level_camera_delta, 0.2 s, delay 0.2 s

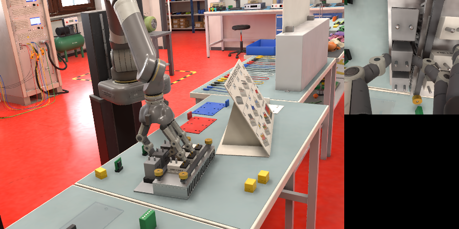R -85 530 1130, 1 100 0, 93 0 -38, 38, tips 0 -32 175, 30 104 173, 0 30 178, -30 98 176. Base. Camera 606, -3 34 94, 100 8 0

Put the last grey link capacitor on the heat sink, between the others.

R500501500500500500505t500498500i500508494m500502500r500511494 B500500500
